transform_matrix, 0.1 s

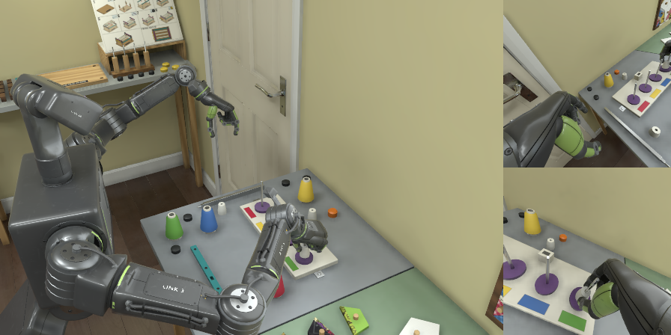R 588 -23 62, -4 27 -96, 99 13 0, 9, tips 15 30 124, 15 63 125, 7 45 63, -10 43 56, -22 42 51. L 479 434 196, -5 -31 -95, -99 14 0, 40, tips 15 -9 124, 15 -85 125, 6 -44 74, -10 -40 66, -22 -39 60. Base. Camera 196 -945 978, 22 81 -55, 96 -28 -3
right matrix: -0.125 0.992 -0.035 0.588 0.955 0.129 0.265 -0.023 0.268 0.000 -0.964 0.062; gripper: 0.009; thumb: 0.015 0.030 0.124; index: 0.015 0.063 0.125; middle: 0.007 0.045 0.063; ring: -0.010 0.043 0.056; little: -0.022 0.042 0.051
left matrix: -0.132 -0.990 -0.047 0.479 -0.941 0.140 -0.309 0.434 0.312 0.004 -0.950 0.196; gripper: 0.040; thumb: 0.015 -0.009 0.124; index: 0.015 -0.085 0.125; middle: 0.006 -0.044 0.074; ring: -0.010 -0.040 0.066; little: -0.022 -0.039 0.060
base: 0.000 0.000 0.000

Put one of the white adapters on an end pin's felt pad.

right matrix: -0.125 0.992 -0.034 0.588 0.955 0.129 0.266 -0.022 0.268 0.000 -0.963 0.058; gripper: 0.000; thumb: 0.016 0.040 0.121; index: 0.016 0.053 0.122; ring: -0.010 0.044 0.056
left matrix: -0.132 -0.990 -0.048 0.479 -0.941 0.140 -0.307 0.434 0.311 0.004 -0.950 0.196; middle: 0.006 -0.044 0.075; little: -0.021 -0.040 0.059
